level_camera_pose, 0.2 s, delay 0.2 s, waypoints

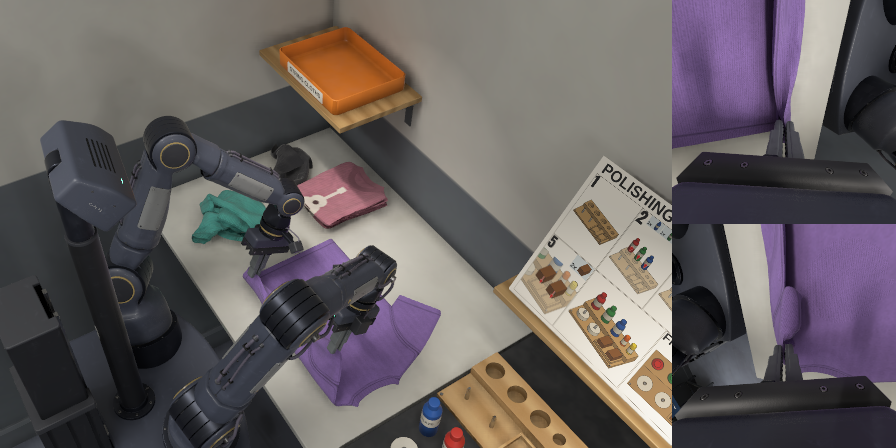R 35 1312 911, -33 91 -23, 76 41 50, 4. L -160 1358 1157, -36 90 -24, -75 -43 -49, 3. Base. Camera 1404, 2 72 70, 100 -3 0
R509828478467591477576541550004 L460840539464590476425457451003 B500500500

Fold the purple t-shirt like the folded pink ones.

R515833481457585470571553547003 L462841541454584469430445454000
